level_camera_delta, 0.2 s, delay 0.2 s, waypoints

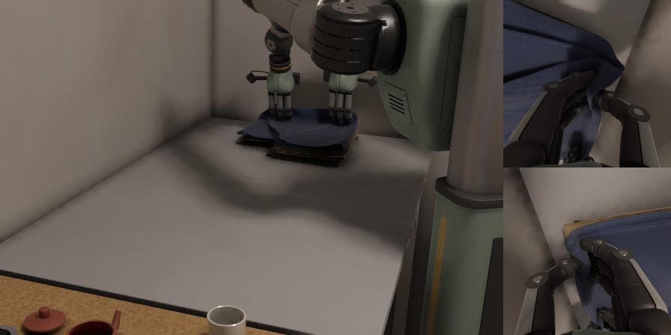R 269 457 1824, 6 99 16, -38 17 -91, 5, tips 0 -16 144, 23 -1 145, 0 7 148, -23 1 146. L 102 463 1871, 10 94 32, 20 -34 92, 5, tips 0 17 143, 23 3 145, 0 -5 147, -23 1 144. Base. Camera 1311, 1 32 95, 100 -3 0

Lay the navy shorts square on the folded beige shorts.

R502504502500501500495t500525487i500490495m500481491r500488493 L502504504500503500495t500478489i500511493m500516492r500509494 B500500500
